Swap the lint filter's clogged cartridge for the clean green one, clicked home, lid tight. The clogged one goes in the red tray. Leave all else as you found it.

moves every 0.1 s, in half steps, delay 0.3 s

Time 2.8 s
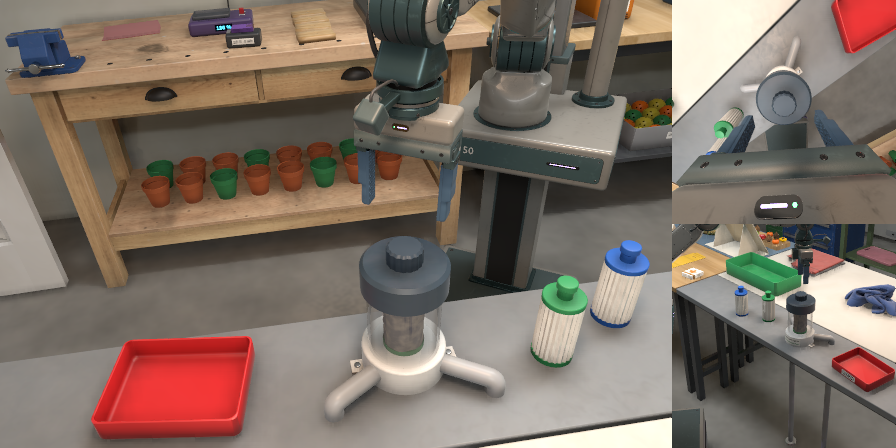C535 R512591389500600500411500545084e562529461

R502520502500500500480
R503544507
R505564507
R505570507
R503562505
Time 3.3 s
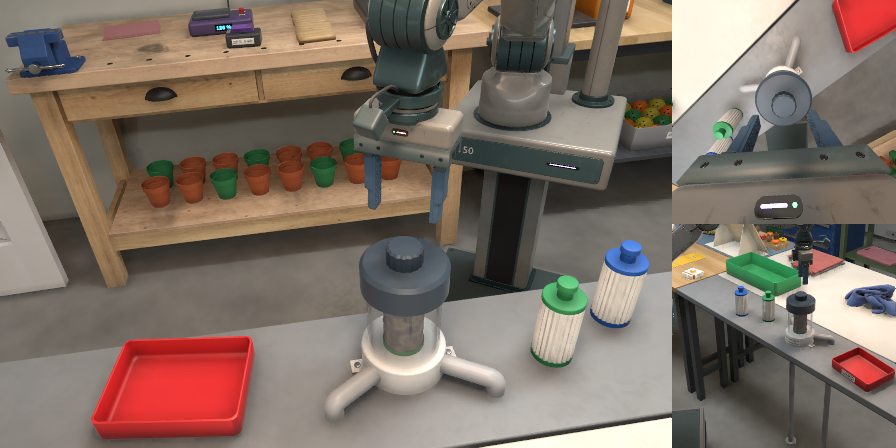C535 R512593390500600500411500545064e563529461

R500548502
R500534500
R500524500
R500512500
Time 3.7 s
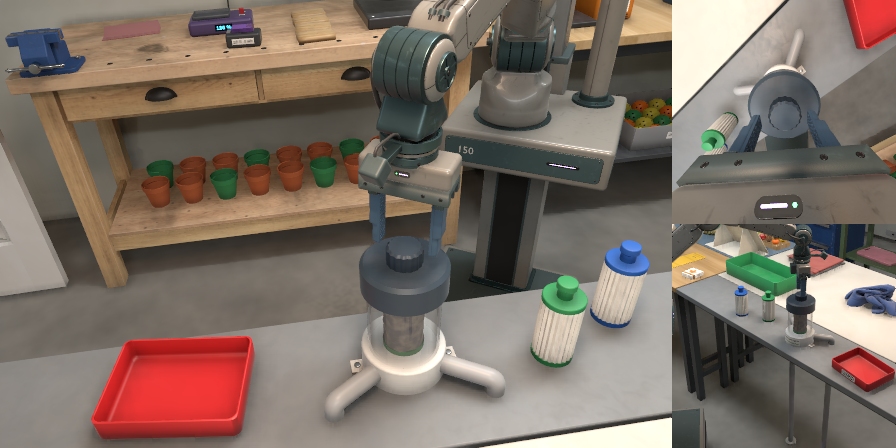C535 R513607391500600500411500545064e564530460

hold
hold
hold
R500500500500500500460
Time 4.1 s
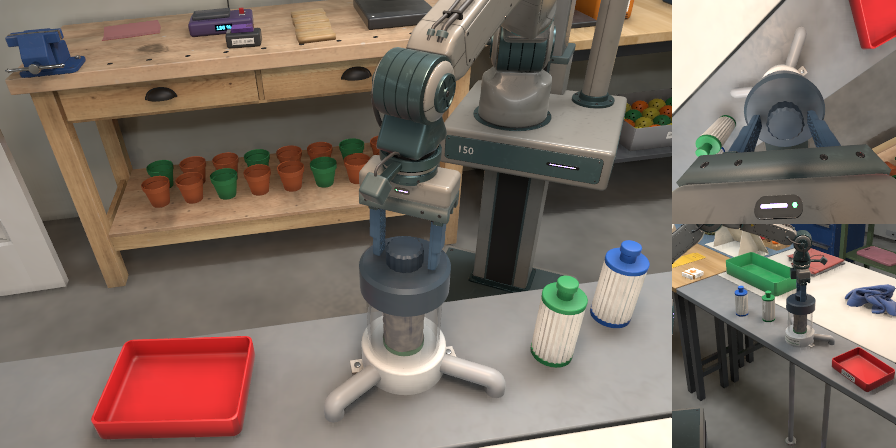C535 R513611390500600500411500545064e564531459

R500500500500500500460
R500500500500500500460
R502500500498500500490
R502500500500476500490
R502500500500432498490
R502500500502396498500
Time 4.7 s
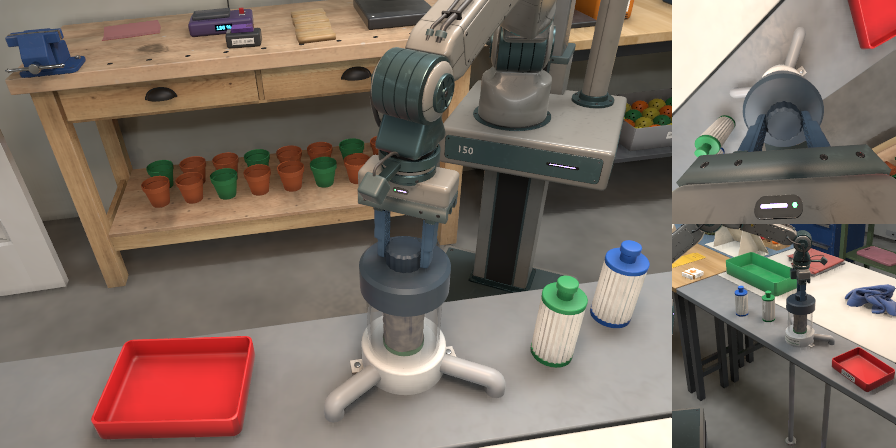C535 R512611391500600500411500545047e564531459

R502500500502384498500
R502500500504384499500
R502500500505386497500
R502502500505386497500
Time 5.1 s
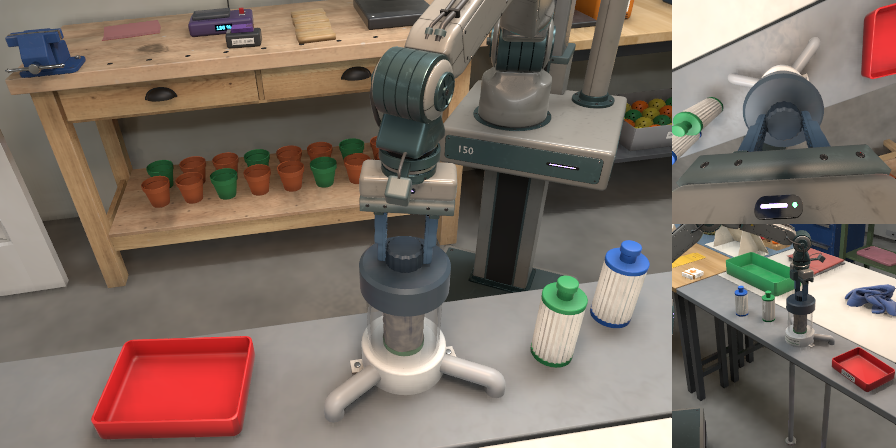C535 R512611391499600499400499505047e562530460

R502502500503384496500
R502502500503384496500
R502502500505386497500
R502502500505386497500
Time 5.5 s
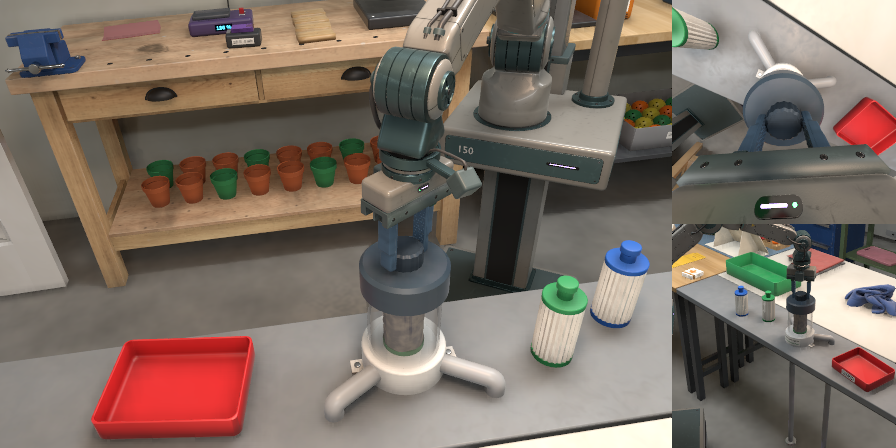C535 R512611391499600500429499429047e557529463

R502502500505386497500
R502502500507386497500e467510510
R502504500506386499500
R502504500506386499500
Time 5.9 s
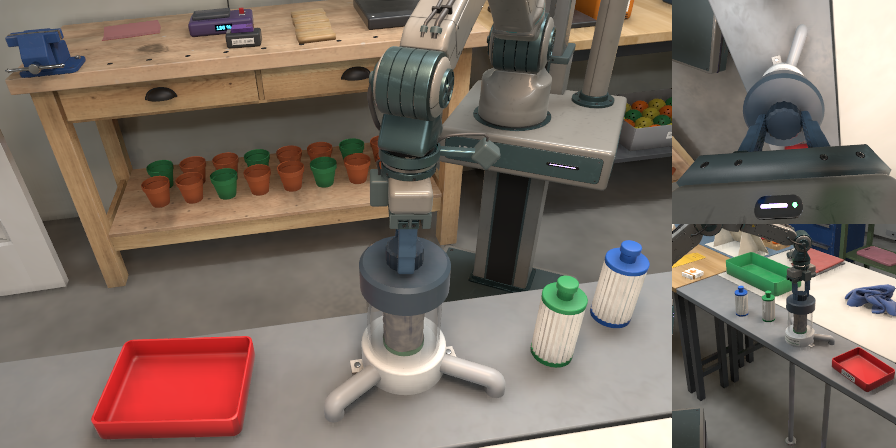C535 R512610390499600498505498400047e552528466

R502504500504386499500
R502504500504384499500
R502504500504384499500
R502504500504386499500
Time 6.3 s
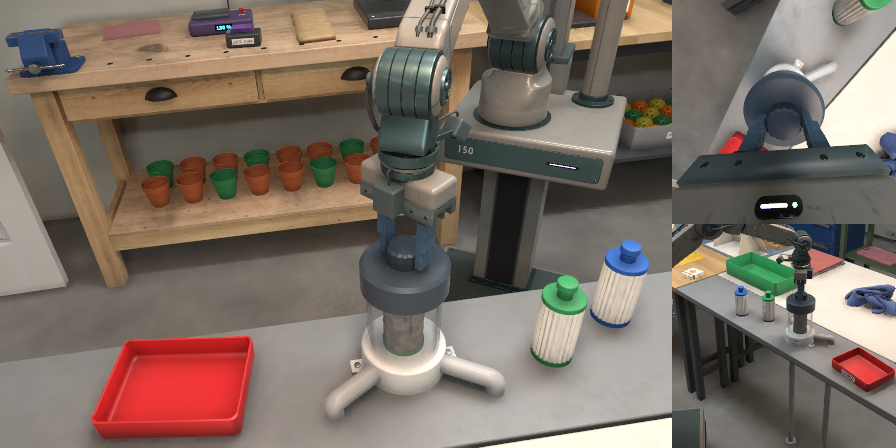C535 R512610390500600498577499437047e546529468

R502504500504386501500
R502506500504386499500
R502506500502386498500
R502506500502386498500
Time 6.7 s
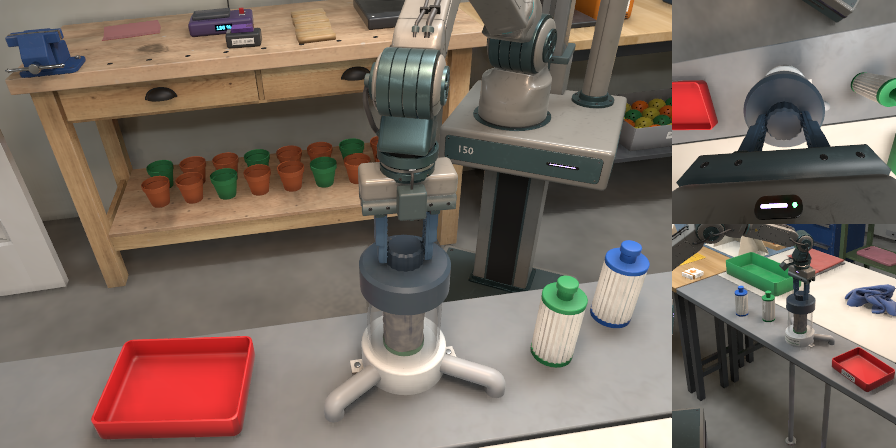C535 R512610391500600499599500515047e542531470

R502506500502384498500
R502506500504384499500
R502506500505386497500e470522506
R502506500505386497500
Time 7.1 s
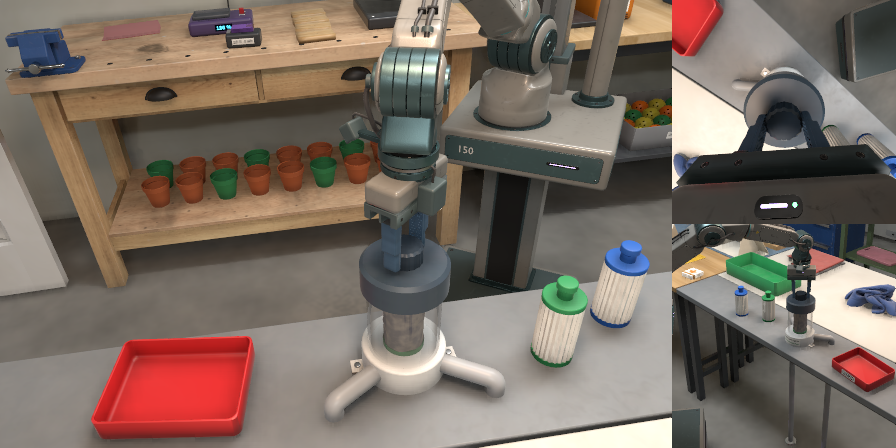C535 R512609391499600499555501583047e537532472

R502508500505386497500
R502508500504386499500
R502508500504386499500
R502508500504410499500
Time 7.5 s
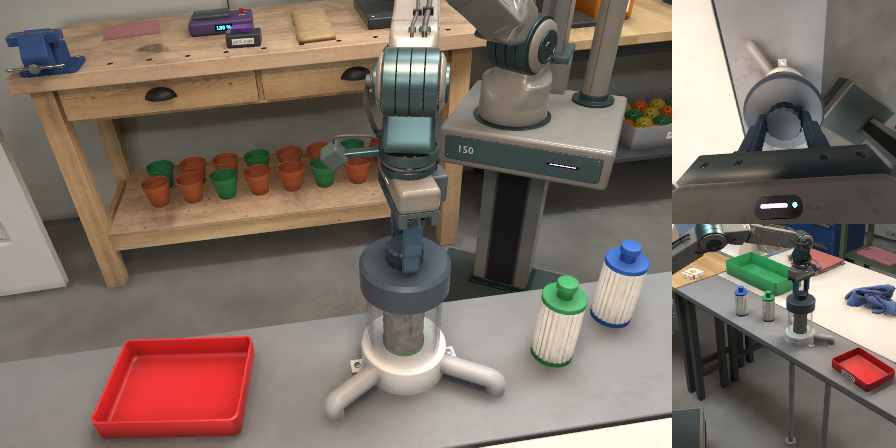C535 R512609391499600499475501597047e532535474

R502508500504454499500
hold
hold
R500500500500500500500
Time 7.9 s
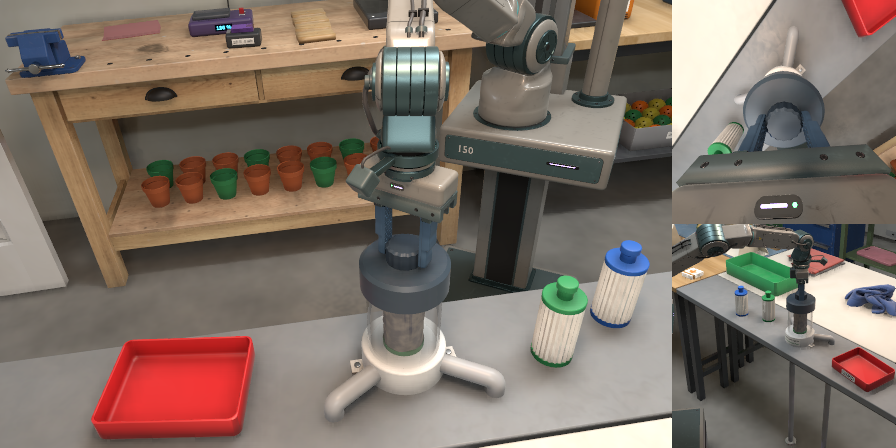C535 R512609391500600498415501552047e528538476

hold
hold
hold
R500500498500500500514
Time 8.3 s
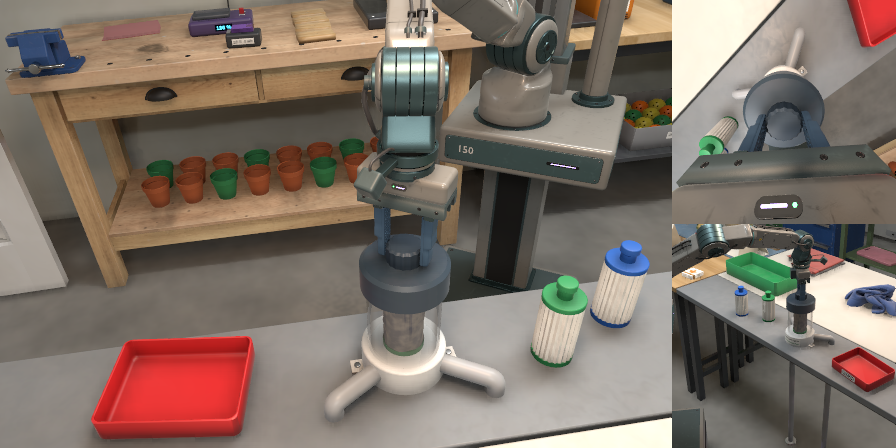C535 R512609391500600499412501547047e528538476

R500500498500500500513
hold
hold
R500500502500504500500
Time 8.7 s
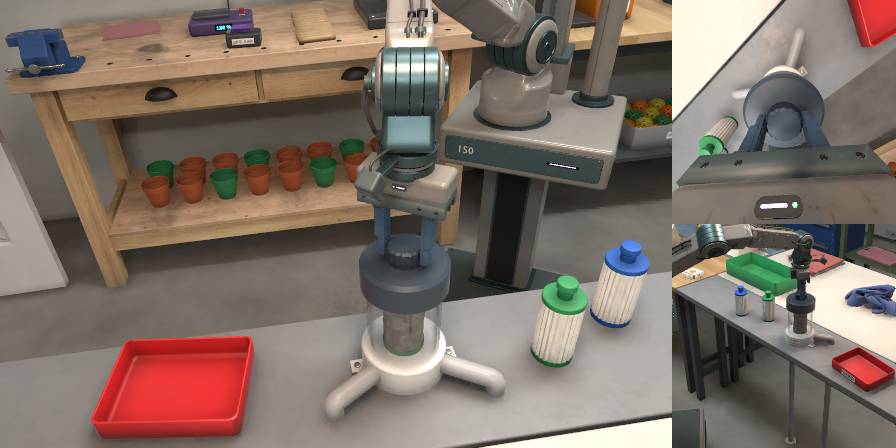C535 R512609390500600498412501547059e528538476

R502504502502538500500
R502506502502582500500
R502504500500608500500
R500500500500614502500
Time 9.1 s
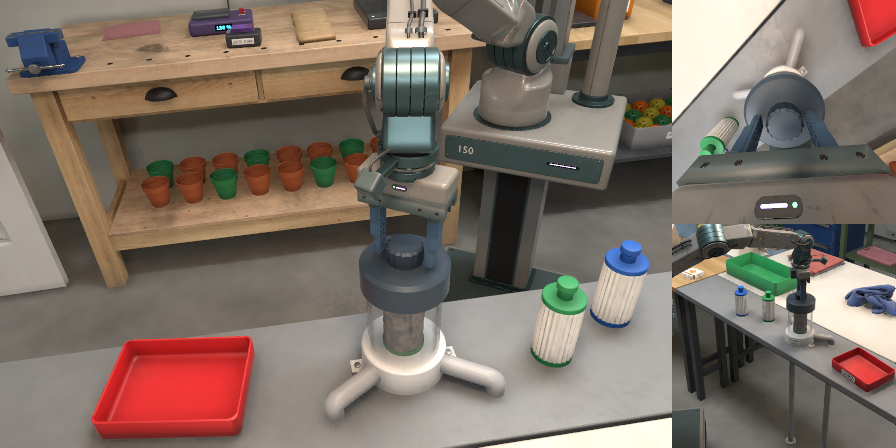C535 R512609390500600499413501550060e528538476

R500500500500616502500
R498500500500616502500
R498500502498614502500
R500498500498614502500
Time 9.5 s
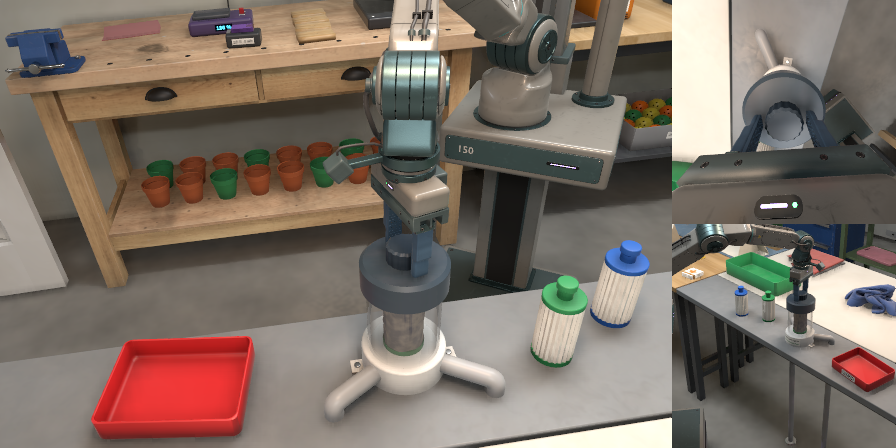C535 R513610391500600500472500596060e532536474

R500498500500614502500
R500498500500614502500
R500500500500614502500e518494493
R500498500498616502500
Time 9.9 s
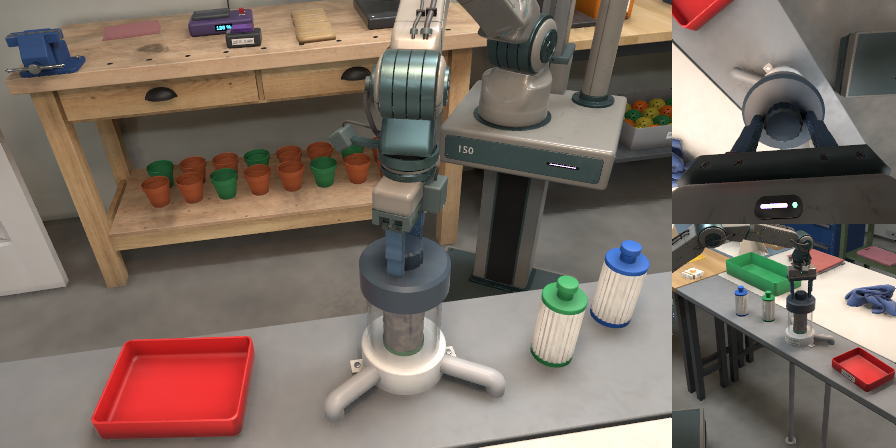C535 R513610391500600499553500585060e537533472

R500500500498616502500
R500498500498614502500
R500498500498614500500
R500498500498614500500
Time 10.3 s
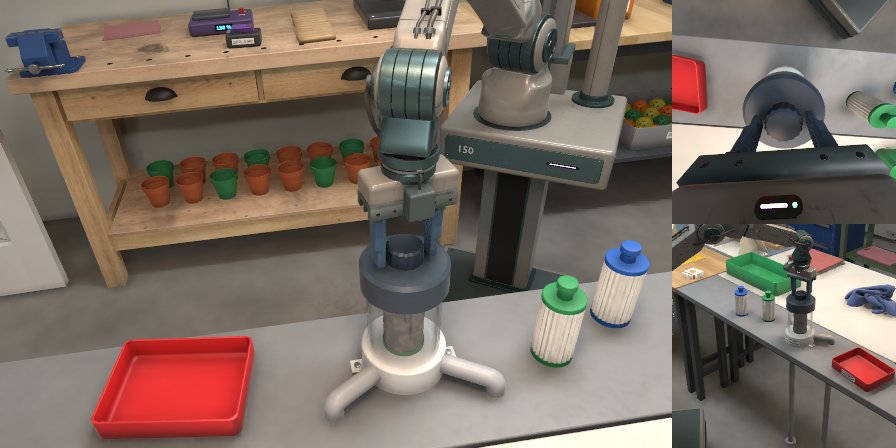C535 R512610390500600500598500517060e541531470

R500500500500614502500
R500500500500614502500
R500498500498614502500
R500498502498614502500
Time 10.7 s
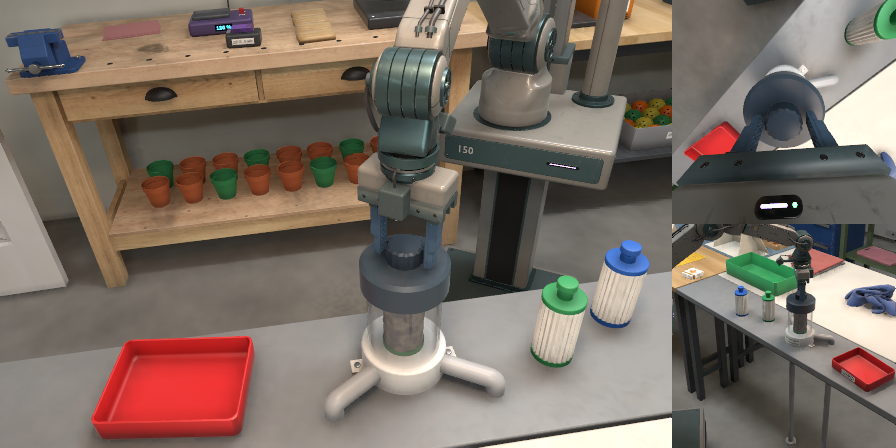C535 R513610391500600500579500439060e546530468

R500498500498614502500
R500500500498616502500
R500500500498616502500
R502500500498614502500
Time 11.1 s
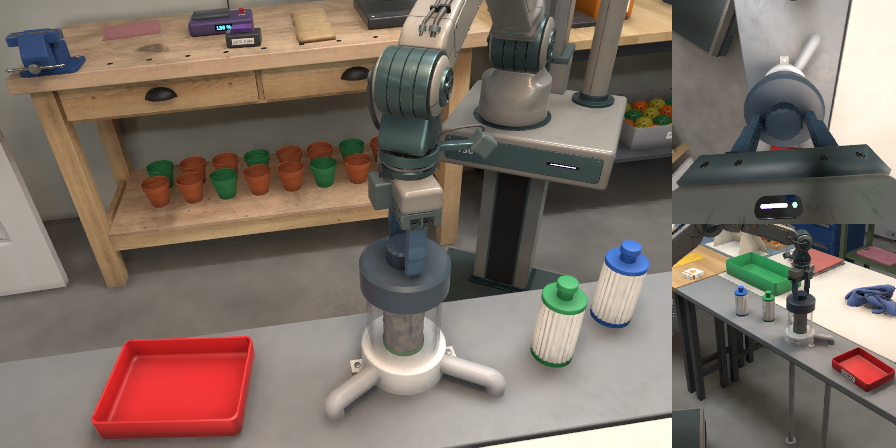C535 R513610391500600500508500400060e552529466

R500500500498614502500
R500498500498614502500
R500498500498614502500e516504491
R500498500498614502500
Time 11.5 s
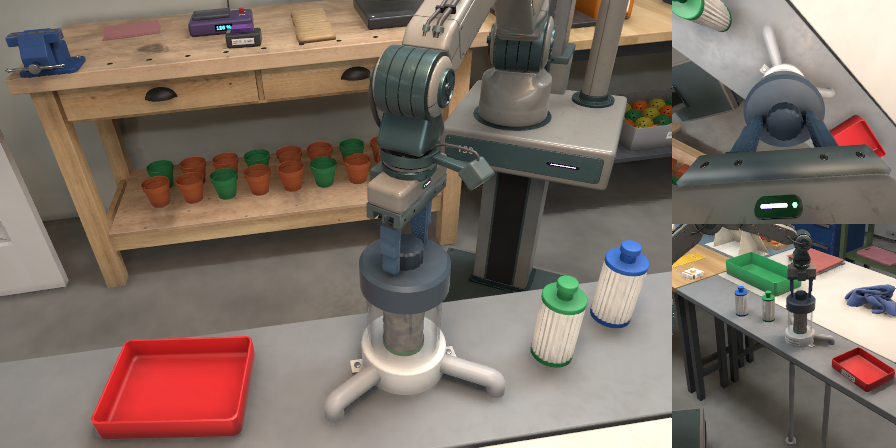C535 R513610390500600500431500427060e557529463

R500500500498614502500
R500498500498612502500
R502500500498578500500
hold
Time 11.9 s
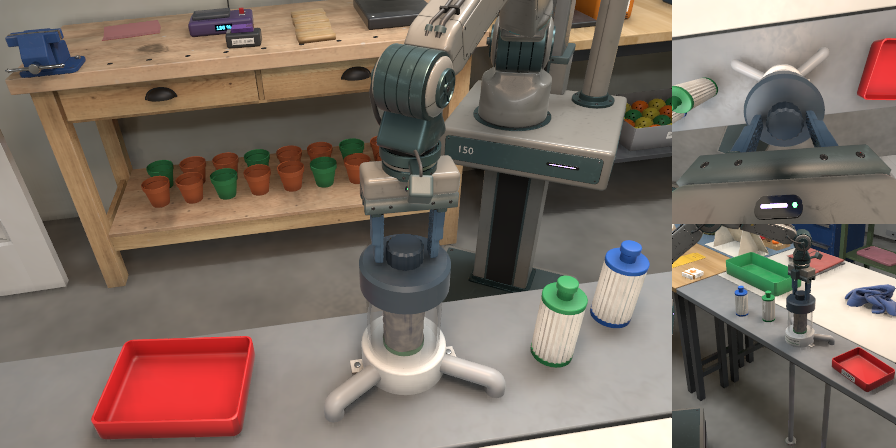C535 R512610391500600500400500502060e561530461

R500500502500506500500
R500500500
hold
R500500500500500500460
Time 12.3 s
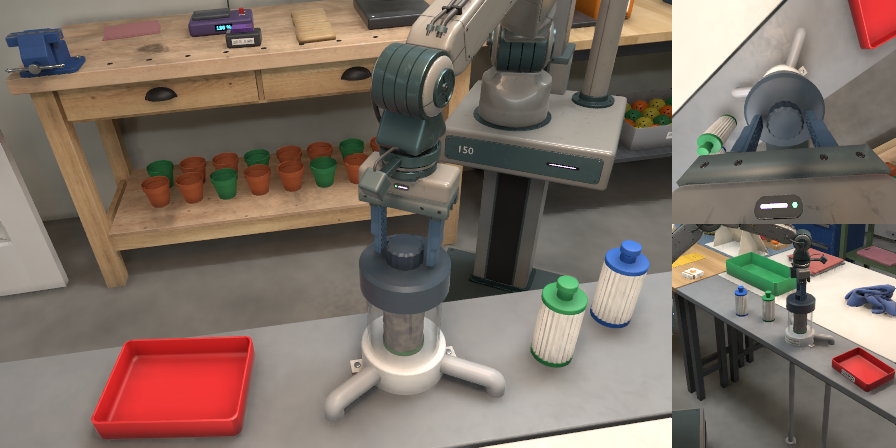C535 R513610391500600500411500545060e564531459

R500500500500500500460
R500500500500500500460
R502500498500500500490
R502500498500496500490
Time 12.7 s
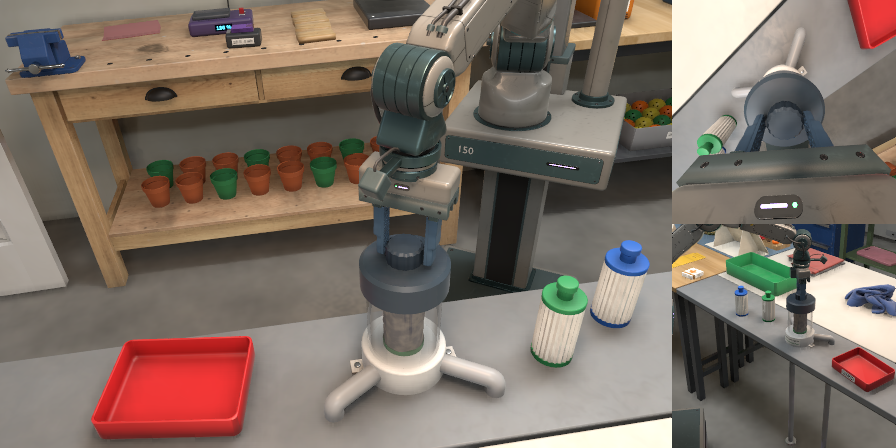C535 R512610391500600500411500546047e564531459

R502500500500462500490
R502500500502418498500
R502500500502392498500
R502500500502384498500
R502500500502384498500
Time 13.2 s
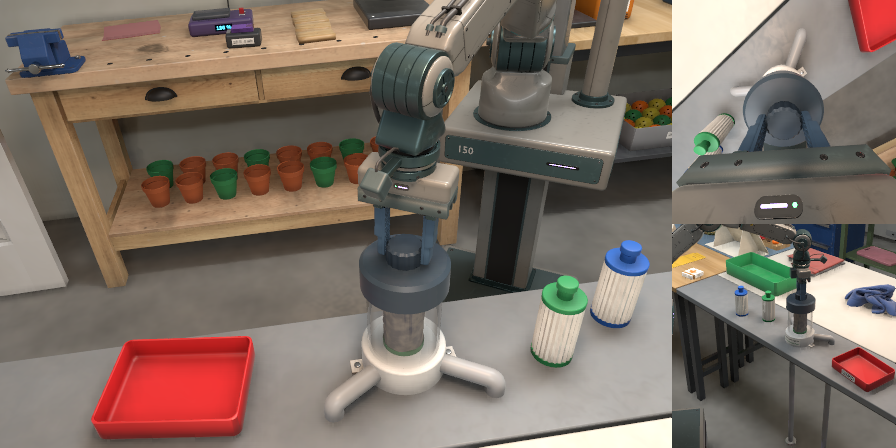C535 R512610391500600500407500537047e563531459

R502500500503384496500
R502502500505386497500
R502502500505386497500
R502502500505386497500
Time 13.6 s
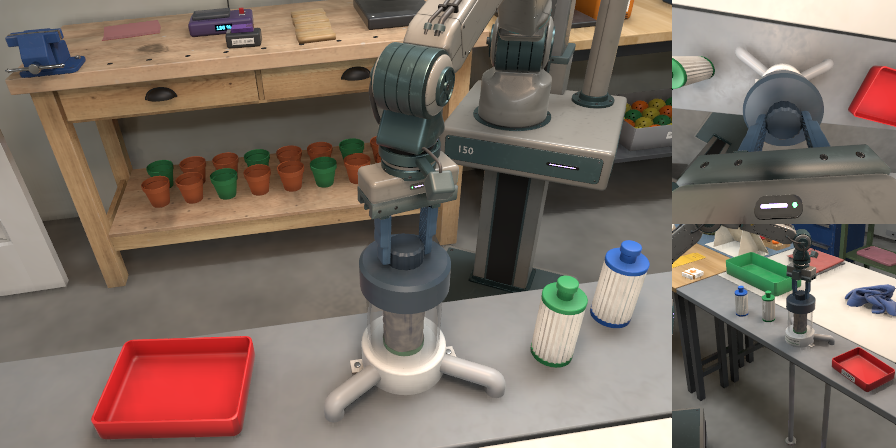C535 R512610391499600499409499458047e559529462

R502502500505384497500
R502502500505384497500
R502502500505386497500
R502502500506386499500
